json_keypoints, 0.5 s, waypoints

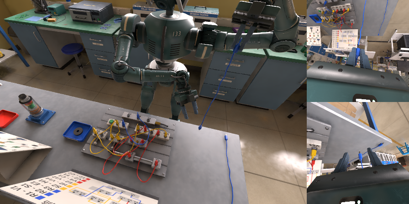R 360 219 104, 46 45 -77, -71 71 -1, 56. L 360 288 493, 62 -23 -76, 35 94 0, 13. Base. Camera 860 141 710, -65 -17 -74, -27 96 1
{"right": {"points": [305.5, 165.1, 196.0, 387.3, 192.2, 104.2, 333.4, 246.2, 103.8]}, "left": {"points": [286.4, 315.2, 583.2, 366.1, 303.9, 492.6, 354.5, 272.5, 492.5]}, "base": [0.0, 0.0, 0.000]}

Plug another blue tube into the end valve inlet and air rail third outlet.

{"right": {"points": [314.9, 173.5, 192.4, 389.3, 209.1, 101.0, 350.9, 247.6, 100.9]}, "left": {"points": [286.4, 315.2, 583.2, 363.8, 297.7, 492.6, 356.7, 278.6, 492.6]}}
